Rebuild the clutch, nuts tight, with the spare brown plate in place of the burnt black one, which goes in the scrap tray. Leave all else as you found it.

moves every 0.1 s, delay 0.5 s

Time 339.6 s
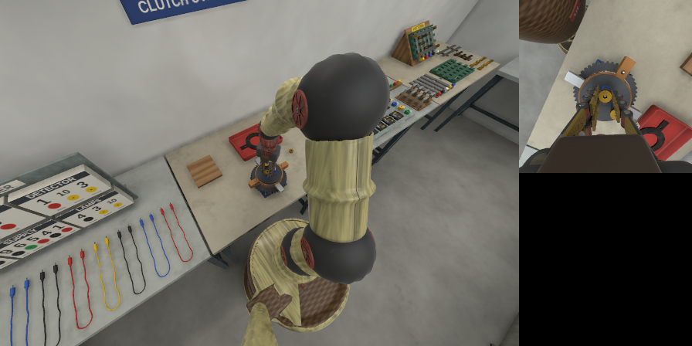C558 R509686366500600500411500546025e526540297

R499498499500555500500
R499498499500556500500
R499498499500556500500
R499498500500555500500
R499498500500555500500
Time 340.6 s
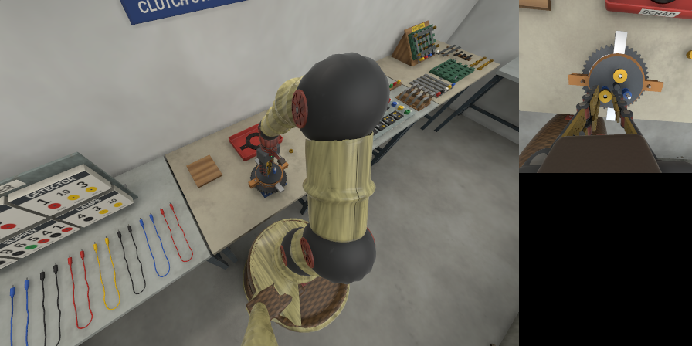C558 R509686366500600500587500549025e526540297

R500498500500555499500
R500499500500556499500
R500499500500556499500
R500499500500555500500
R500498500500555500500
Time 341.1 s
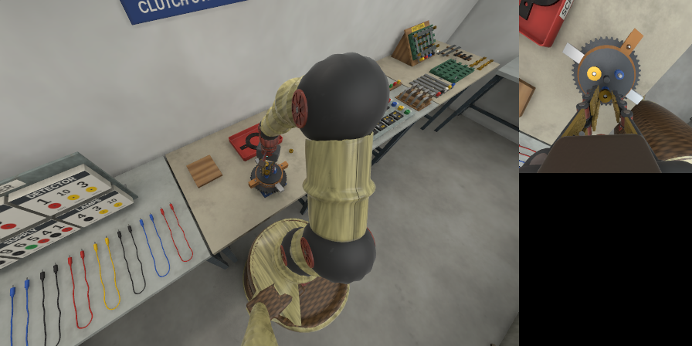C558 R509686366500600500587500450025e526540297

R501498500500556499500
R501498500500556499500
R501498500500555500500
R501498500500552500500
R501498499500533500500
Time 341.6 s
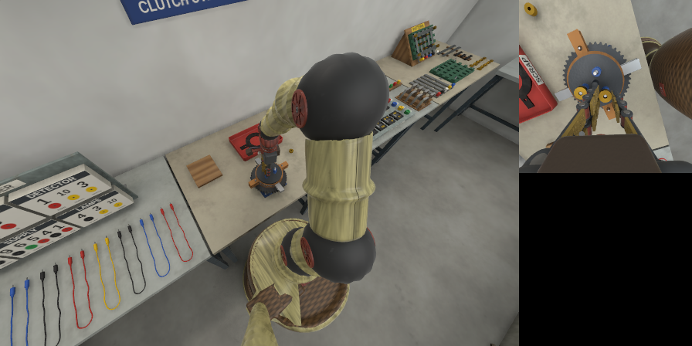C558 R509686366500600500503500400025e526540297

R501498499500512500500
hold
hold
hold
hold
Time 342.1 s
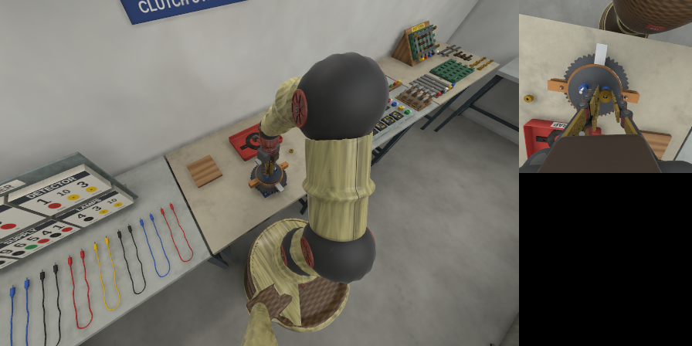C558 R509686366500600500424500435025e526540297

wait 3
R501498499500499500510
R501498499500496500505
R501498499500491500500
R501498499500484500500
R501498499500468500500
R501499499500453500500
R500499499500446500500
R500499499500445500500
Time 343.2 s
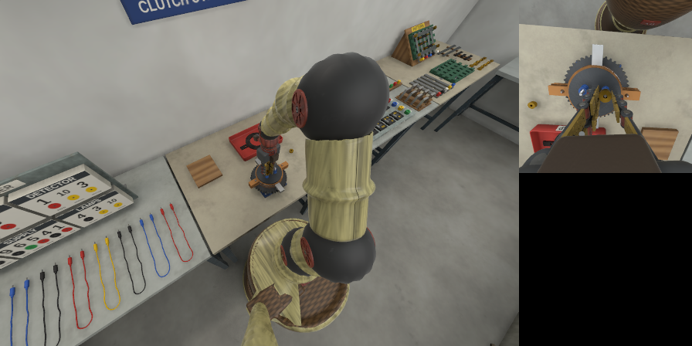C558 R509686366500600500426500433025e526540297

R501498499500445501500
R501498499500444501500
R501498499500444500500
R500499499500445500500
R500499499500445501500
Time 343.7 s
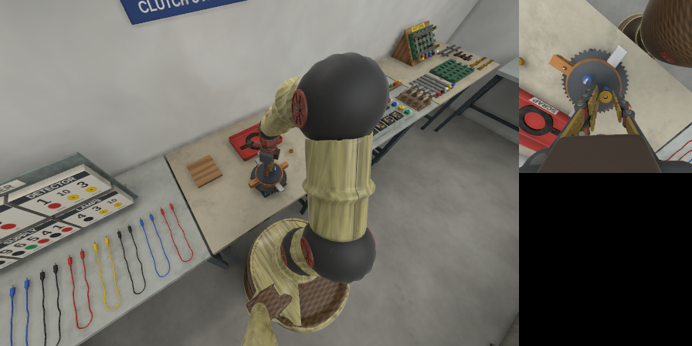C558 R509686366500600500480500402030e526540297

R501499499500444501500
R501499499500444500500
R501498499500445500500
R500498499500445500500
R501499500500444500500
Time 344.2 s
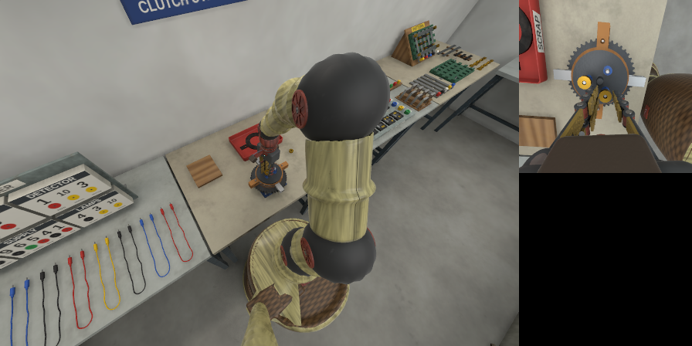C558 R509686366500600500580500439030e526540297

R501499499500444500500
R501499499500445501500
R500498499500445501500
R500498499500445500500
R501498500500444500500
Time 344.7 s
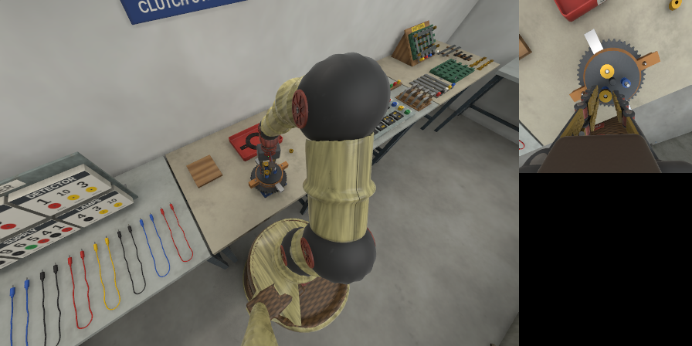C558 R509686366500600500593500537030e526540297

R501499499500444500500
R501499499500445500500
R500499499500445501500
R500498499500444501500
R501499499500444500500
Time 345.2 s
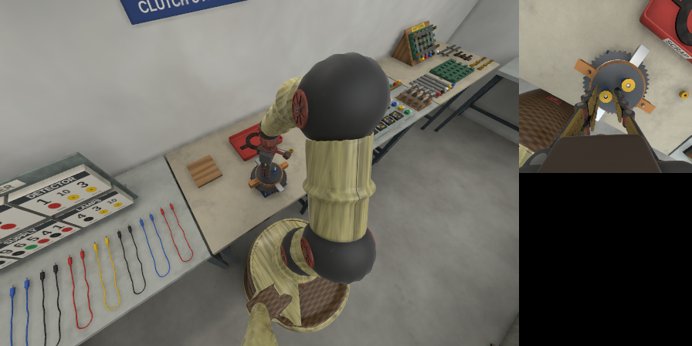C558 R509686366500600500517500599030e526540297

R501499499500445500500
R500499499500449501500
R500498499500467501500
hold
R501498499501498500500
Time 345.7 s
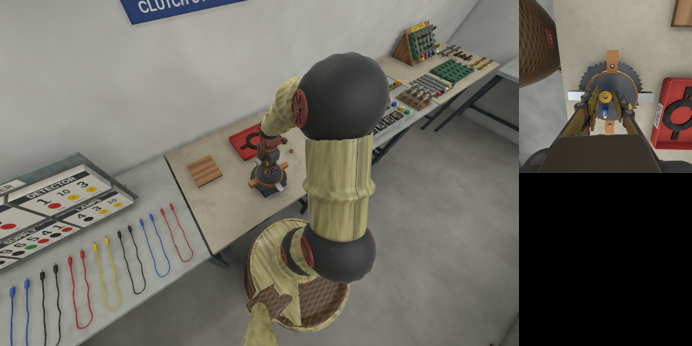C558 R509686366500600500424500565030e526540297

hold
hold
hold
hold
R500499500
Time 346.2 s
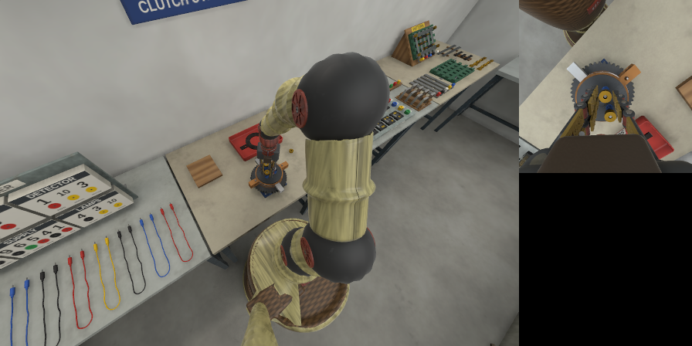C558 R509686366500600499401500511030e526540297

R500500500
hold
hold
hold
R501498499500502500489
R501498499500504500500
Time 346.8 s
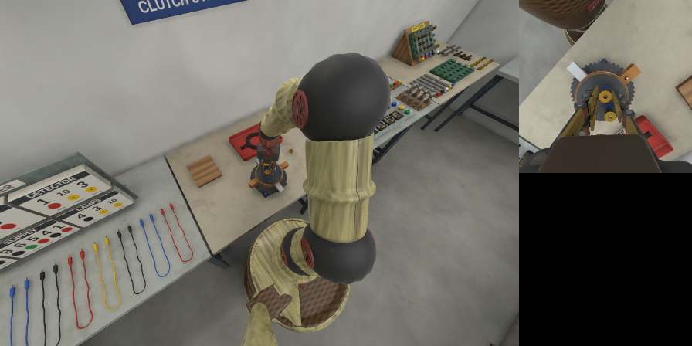C558 R509686366500600500401500511030e526540297

R501498499500509500500
R500499499500516500500
R500499499500532500500
R500499499500547500500
R501499499500554500500
R501499499500555500500
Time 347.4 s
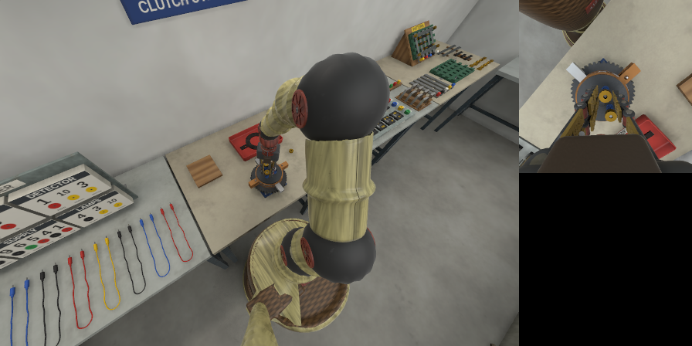C558 R509686366500600500401500516030e526540297

R500499499500555500490
R500499499500556500500
R500499499500556500500
R500499499500555500500
R500499499500555500500
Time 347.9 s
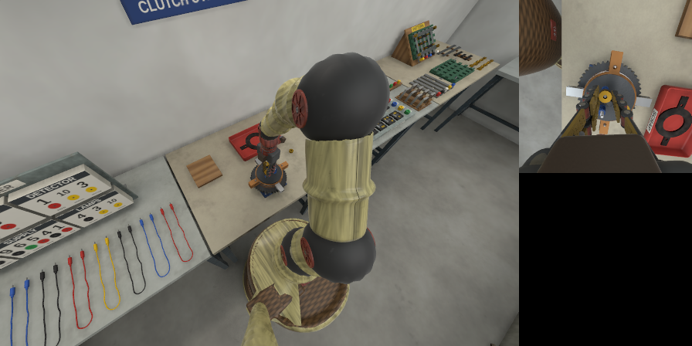C558 R509686366500600500437500578025e526540297

R500499499500556500500
R500499499500556500500
R500499499500555500500
R500499499500555500500
R500499499500556500500
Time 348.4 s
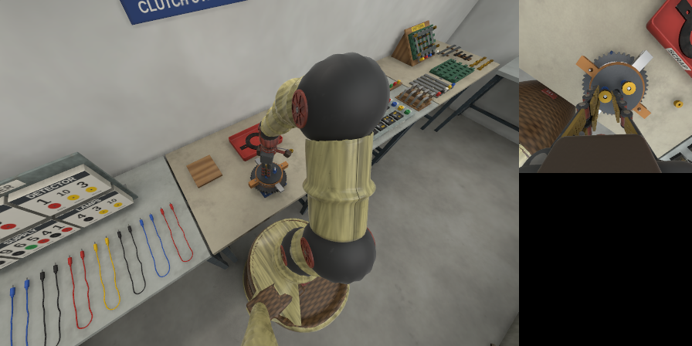C558 R509686366500600500534500594025e526540297

R500499499500556500500
R500499499499556500500
R500499499499556500500
R500499500500555500500
R500499500500555499500
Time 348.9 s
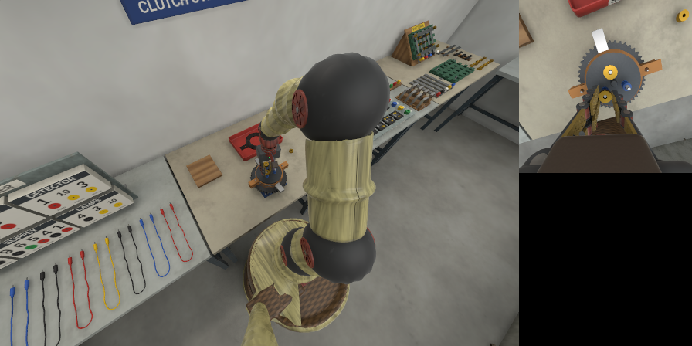C558 R509686366500600501600500510025e526540297

R500499500500556499500
R500499500500556499500
R500499500500555500500
R500499500500555500500
R500499500500556500500
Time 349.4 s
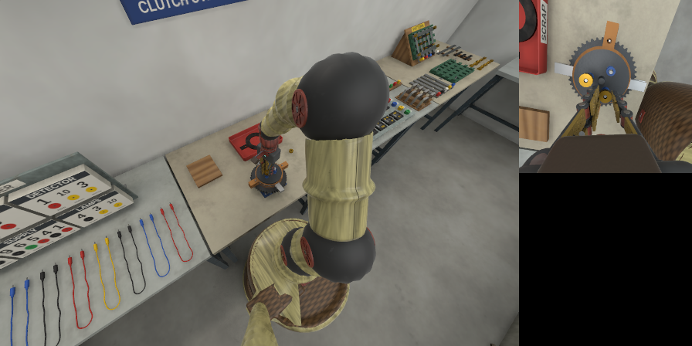C558 R509686366500600500568500427025e526540297

R500499500500556500500
R500499500500552500500
R500499500500533500500
hold
hold
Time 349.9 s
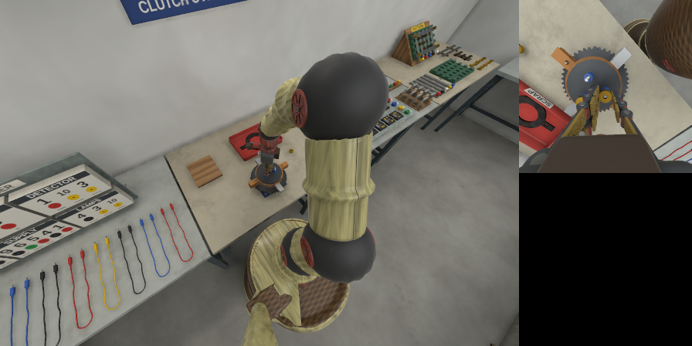C558 R509686366500600500472500404025e526540298

hold
R500499500500498500510
R500499500500496500505
R500499500500491500500
R500499500500483500500
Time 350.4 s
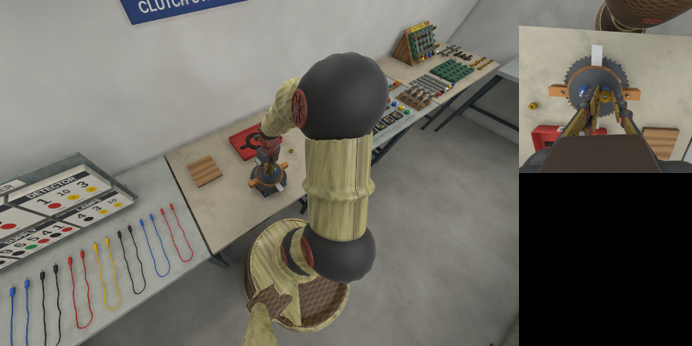C558 R509686366500600500423500437025e526540298

R500499500500467500500
R501498499500452500500
R501498499500446500500
R501498499500445500500
R501499499500444501500
R501499499500444501500
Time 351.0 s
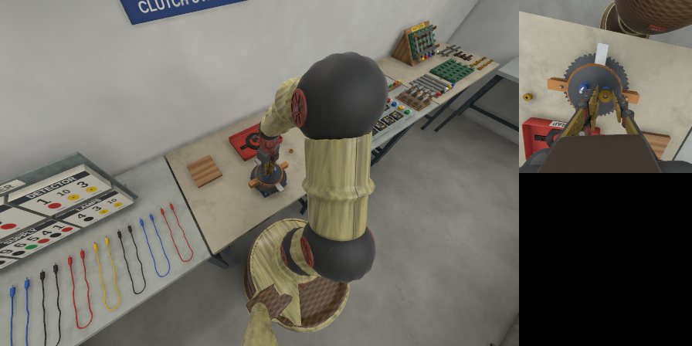C558 R509686367500600500443500418030e526540298

R501499499500445500500
R500498499500445500500
R500498499500444500500
R501499499500444500500
R501499499500445500500
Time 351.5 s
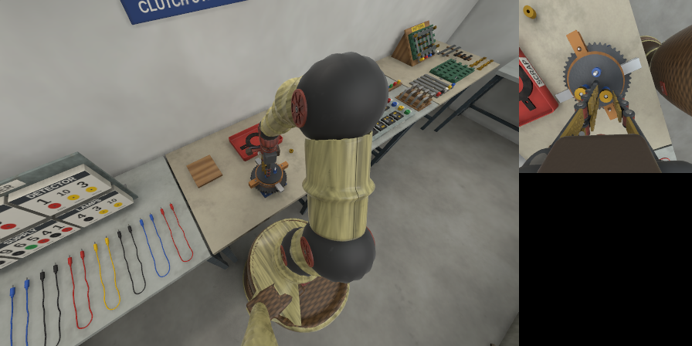C558 R509686366500600500540500408030e526540297

R501499499500445501500
R500498499500444501500
R501498499500444500500
R501499499500445500500
R500499499500445500500
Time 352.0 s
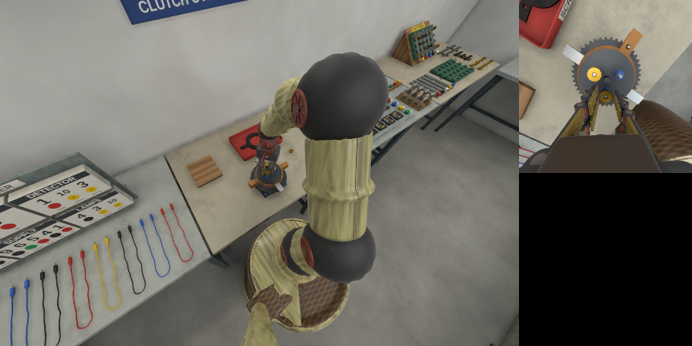C558 R509686366500600500599500486030e526540297

R500499500500444500500
R501498500500444500500
R501499499500445500500
R501499499500445501500
R500499499500444501500
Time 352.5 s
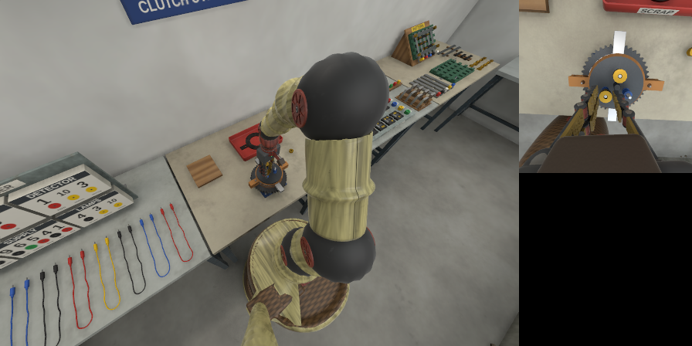C558 R509686366500600500563500578030e526540297

R500498499500444500500
R501498499500445500500
R501498499500445500500
R501499499500445501500
R500499499500448501500
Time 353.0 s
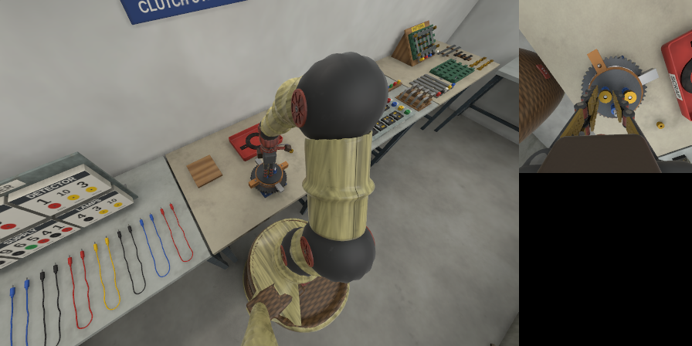C558 R509686366500600500476500597030e526540298

R500499499500467500500
hold
R501498499500498500500
hold
hold
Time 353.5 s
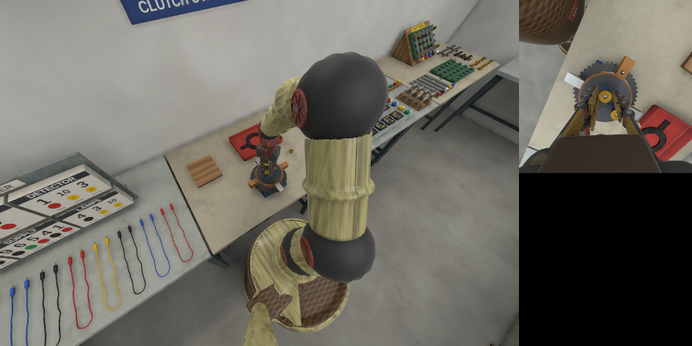C558 R509686366500600500405500531030e526540298

R500499499500502500485
R500499499500504500500
R501499499501509500500
R501499499501517500500
R501498499500532500500
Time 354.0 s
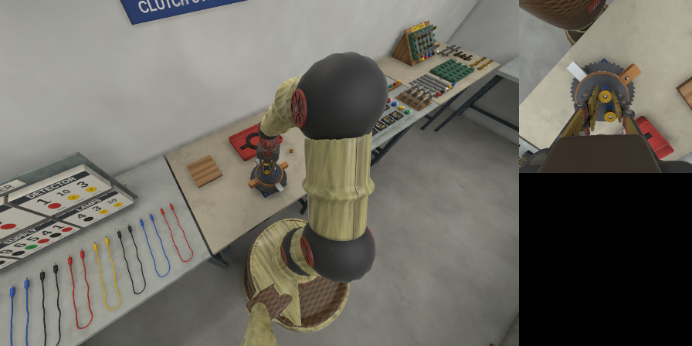C558 R509686366500600500401500511030e526540298

R500498499500547500500
R500498499500554500500
R500498499500555500500
R500498499500555500500
R500498499500556500500
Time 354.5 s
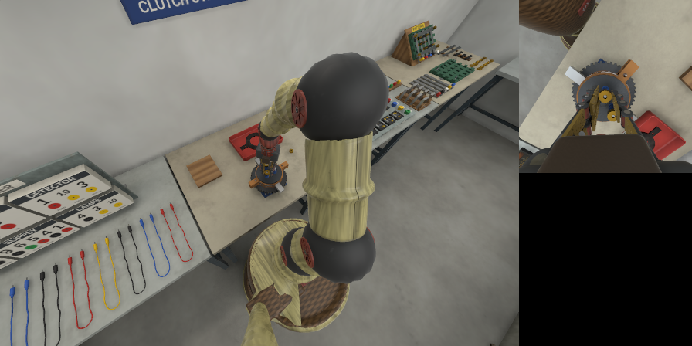C558 R509686366500600500408500538025e526540297

R500498499500556500500
R500498499500556500500
R500498499500555500500
R500498499500555500500
R500498499500556499500
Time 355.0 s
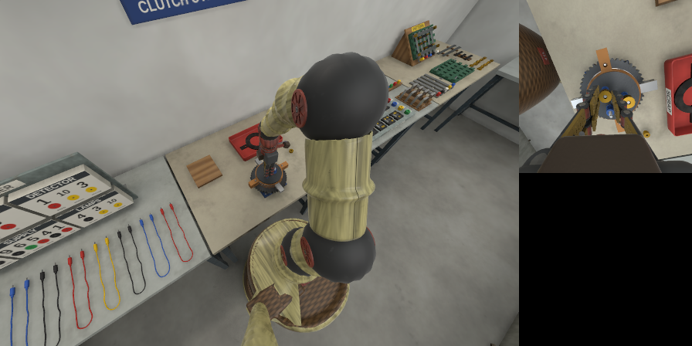C558 R509686366500600500473500596025e526540297

R500498499500556499500
R500498499500555500500
R500498499501555500500
R500498499500556500500
R500498500500556500500
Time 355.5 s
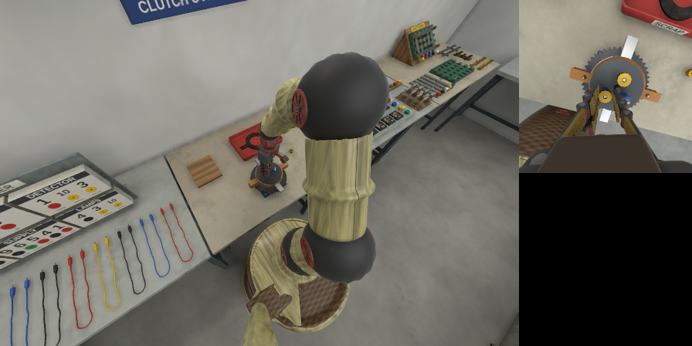C558 R509686366500600500569500573025e526540297

R500498500500556499500
R500498500500556499500
R500498500500555499500
R500498500500555499500
R500498500500556499500
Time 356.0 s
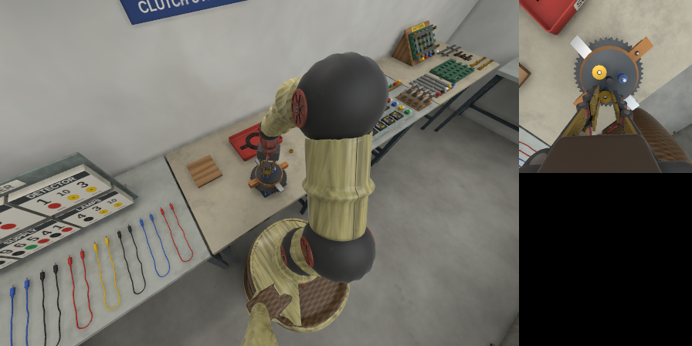C558 R509686366500600500598500479025e526540298

R500498500500556500500
R500498500500556500500
R500498500500557500500
R500498499501557499500
R500498500501553499500
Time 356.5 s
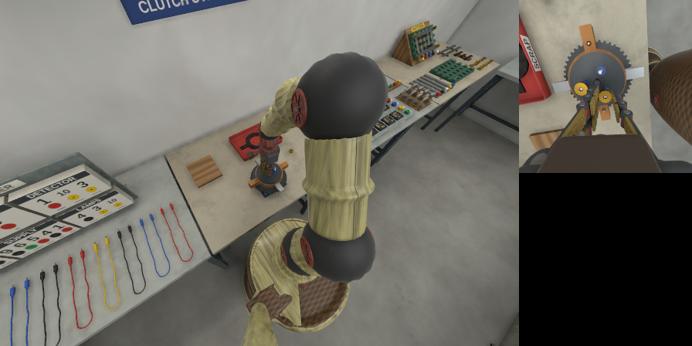C558 R509686366500600500523500403025e526540298

R501498499500534500500
R502498499500514500500
R501498499
hold
R501498499500500500510
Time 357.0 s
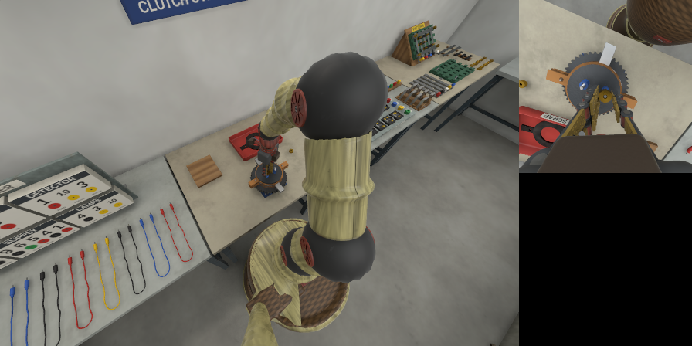C558 R509686366500600500438500422025e526540298

R501498499500500500508
hold
hold
hold
hold
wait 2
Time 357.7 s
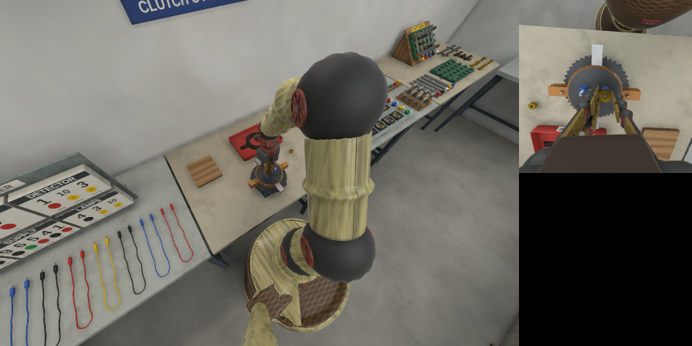C558 R509686366500600500423500436025e526540298

R500492499
R501485501500499500500
R507480508500492500500
R514479518500483500500
R522485531500471500500
R528495540500462500500
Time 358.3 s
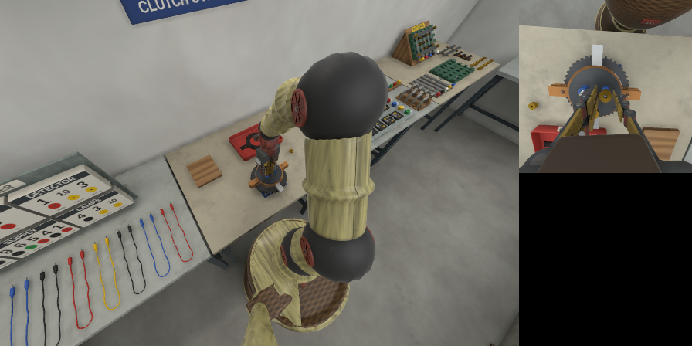C558 R509685366500600500423500436033e526540297

R531500545500458500500
R532499545500457500500
R532498545501457500500
R532498544501457500500
R532499544501457500500
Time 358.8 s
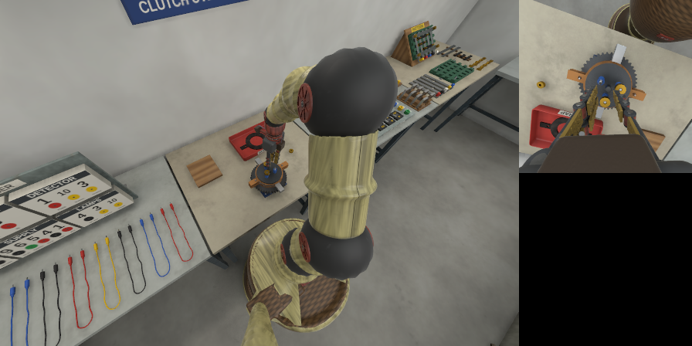C558 R516678377500600500447500415033e528539298

R531500544501457500500
R530503543501455500500
R528507540501453499500
R523517532501452499500
R517527525502452500500
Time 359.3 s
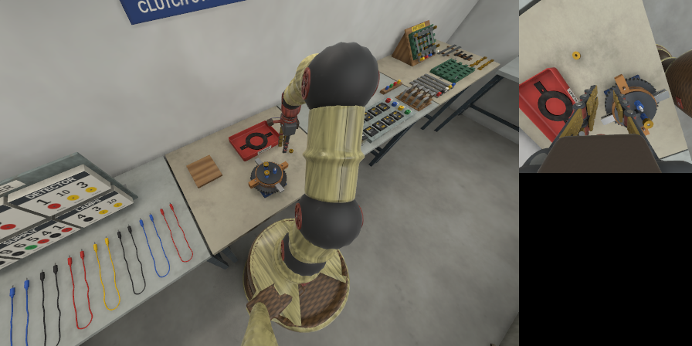C558 R534678403499600499531499405033e533547319

R511539515502452500500
R505547507501454500500
R501546501501462500500
R499539498501472500500
R499528497501485500500
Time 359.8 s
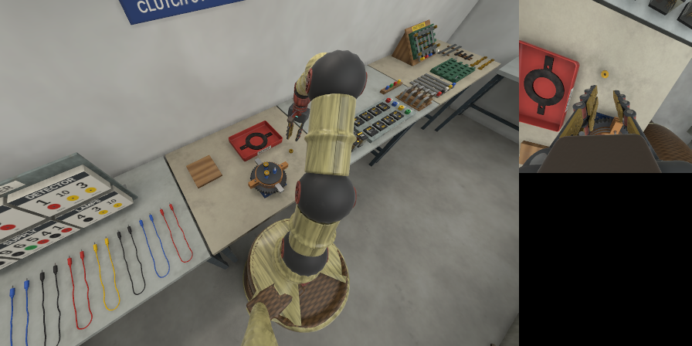C558 R547684421500600499588500453033e538555333

R499518497
R499508498
R499501498501500500500
hold
hold
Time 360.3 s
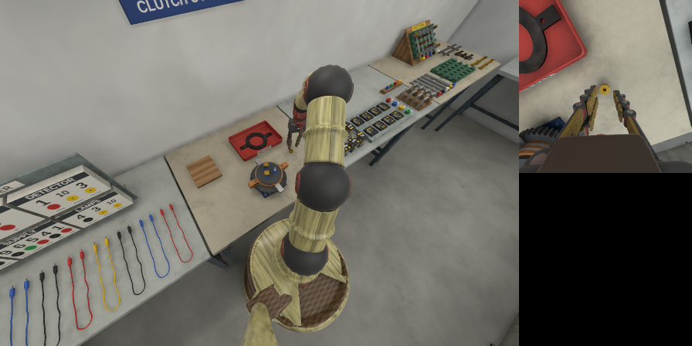C558 R549708425500600499598501520033e541569346

hold
hold
hold
hold
R499497498
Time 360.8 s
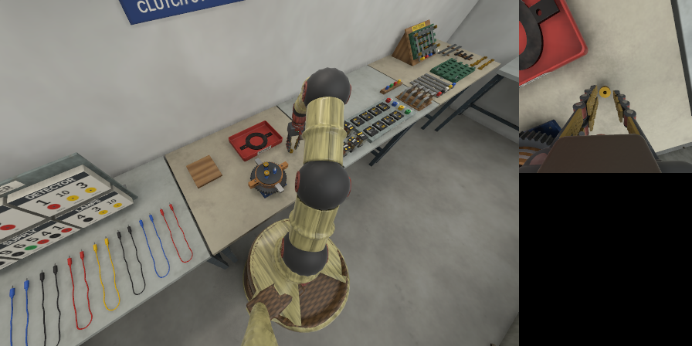C558 R549710425500600500598500520033e541570347

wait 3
R499502499
R499505499
R499509499
R499511499
R499511498
R499507498
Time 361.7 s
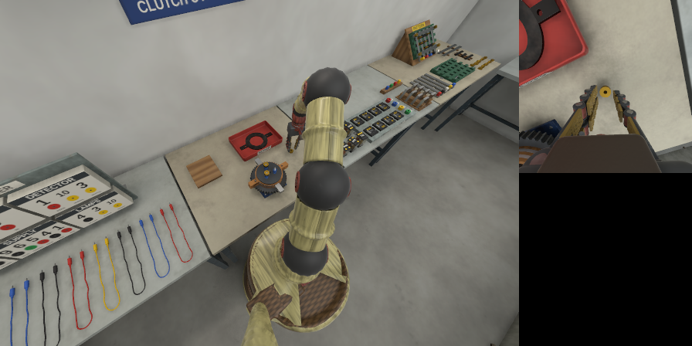C558 R549710425500600500598500520033e541571347

hold
hold
R500498498
hold
hold
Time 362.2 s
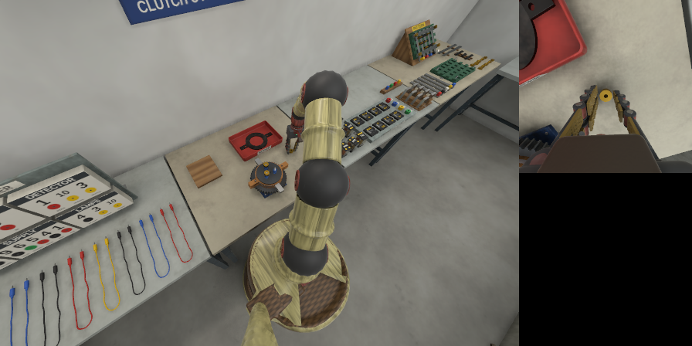C558 R549716425500600500598501520033e541574350

hold
R500498499500500499486
hold
R499498499
hold
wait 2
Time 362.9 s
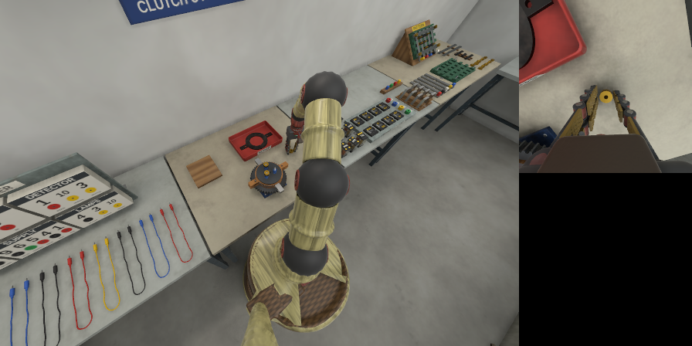C558 R549717425500600500598500520033e541574350

hold
hold
hold
R500498499500500500490
hold
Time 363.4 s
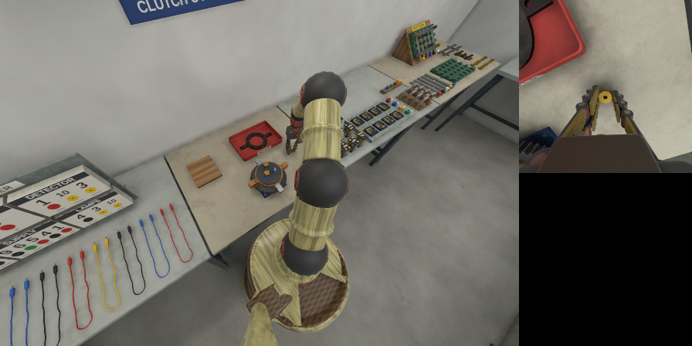C558 R548717425500600500598500520025e541574350

hold
hold
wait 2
R500492498
R500484498500499500500
R500473499500492500500
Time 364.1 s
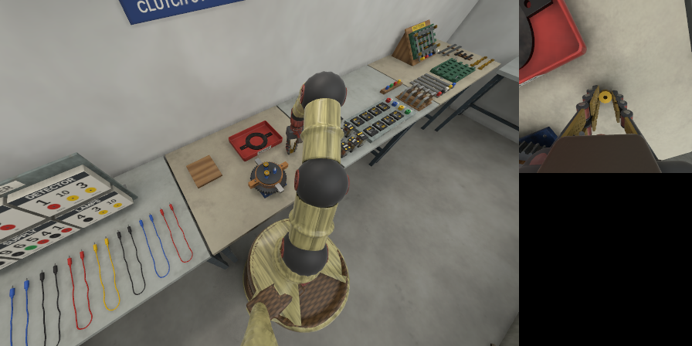C558 R549717425500600500598500520025e541574350

R499464499500484500500
R499454499500472501500
R500449499500463501500
R500447498500458500500
R498448495500456500500
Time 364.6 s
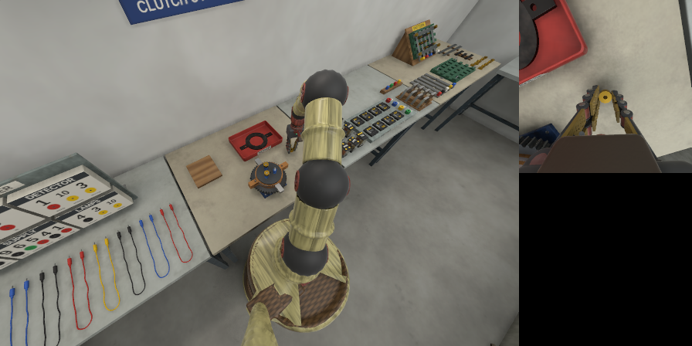C558 R549711424500600500597500525025e540571347

R492457487499454500500
R487467477499454500500
R481481466500454500500
R477490457500455500500
R475496453500456500500
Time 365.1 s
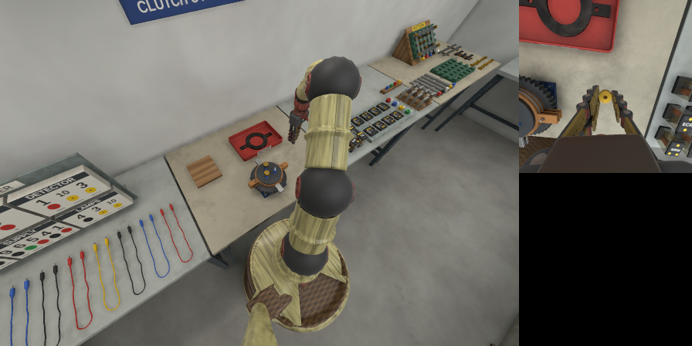C558 R548686424500600501561500579025e539558336

R474497453499456500500
R474499453499456501500
R474499453499457501500
R475498453499458501500
R476498454499459500500
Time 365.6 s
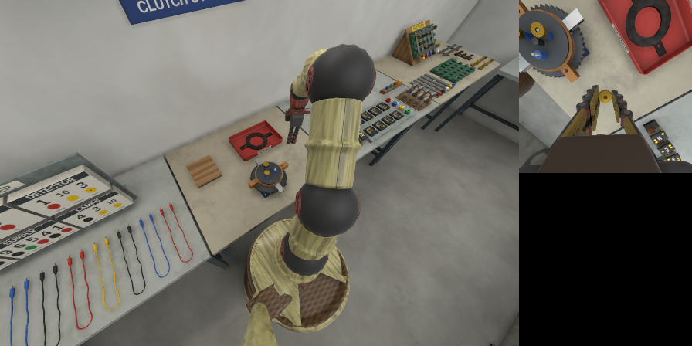C558 R538677406501600501481499598025e534547320

R478500460499464500500
R482501468499471501500
R489505480499481501500
R496508490499491501500
R499506497
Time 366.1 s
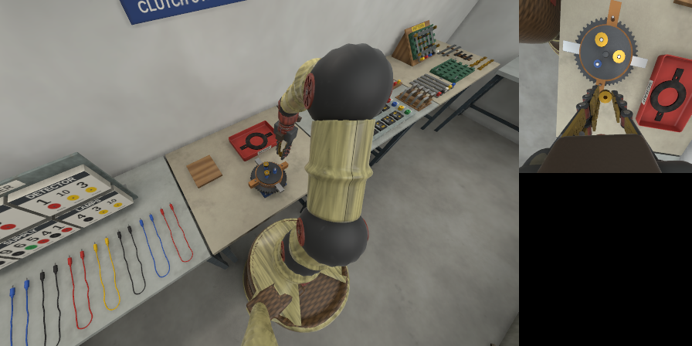C558 R526677385500600501421500562025e531541305

R501501499500499500500
R501498499
hold
R500499499
R500502499
